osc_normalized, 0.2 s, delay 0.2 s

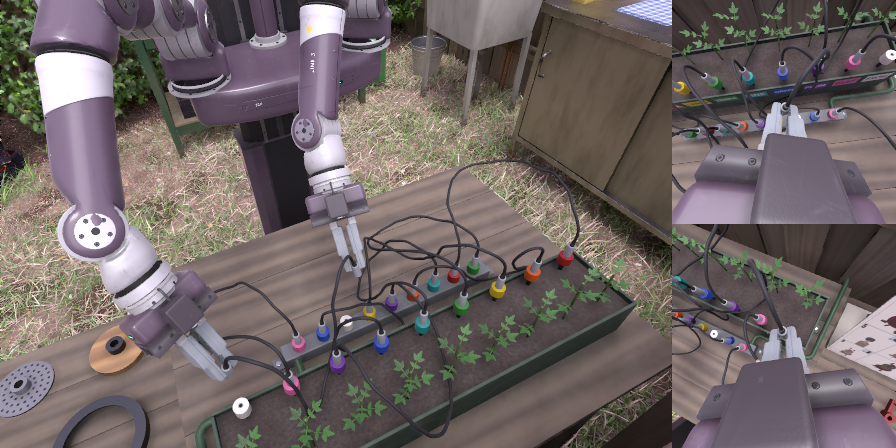R 625 -311 221, 46 30 -83, 55 -83 1, 11. L 530 -72 190, 69 -7 -72, -27 -95 -17, 11. Base. Camera 920 -247 706, -66 25 -70, 42 91 -6

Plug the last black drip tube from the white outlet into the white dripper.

[0.008, -0.012, -0.120, 0.038, -0.064, -0.024, 1.00, 0.003, -0.041, -0.196, -0.063, 0.022, 0.051, 1.00, 0.000, 0.000, 0.000]
